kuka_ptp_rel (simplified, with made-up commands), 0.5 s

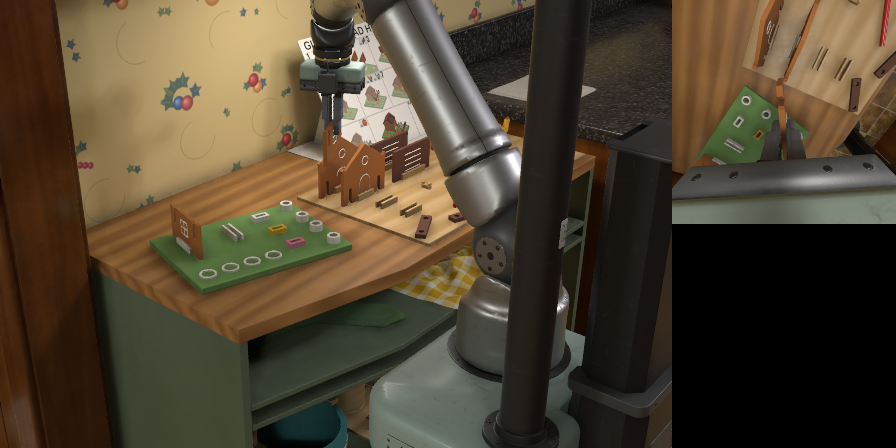R joints 8 38 -29 76 19 70 25, 583 -258 189, 0 0 -100, -89 -46 0, 6. Torso joints 533. Base. Camera -479 946 748, 60 -68 -43, -75 -66 -1

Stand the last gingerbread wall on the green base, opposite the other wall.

PTP_REL {A1 -7.05, A2 1.05, A3 8.62, A4 0.95, A5 -4.97, A6 -4.25, A7 -16.06}
GRIP(0.0)
